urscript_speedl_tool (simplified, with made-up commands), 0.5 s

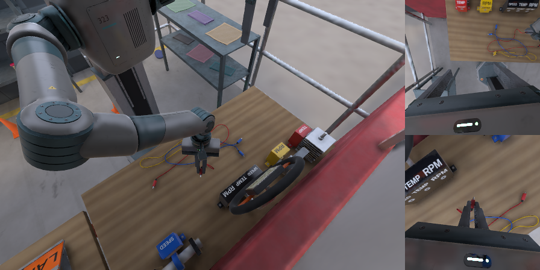R -21 694 268, -2 97 -23, -100 0 8, 11. L 179 343 638, 0 100 0, -67 0 -74, 128. Base. Camera 763, -2 85 53, 100 2 0

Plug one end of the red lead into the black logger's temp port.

right: speedl(in_tool([-0.003, -0.162, 0.015, 0.25, 0.00, -1.10]), a=5)
right: rq_move(255)
left: speedl(in_tool([0.000, 0.000, 0.000, 0.00, 0.00, 0.00]), a=5)
left: rq_move(0)
set_base([0.000, 0.000, 0.000])
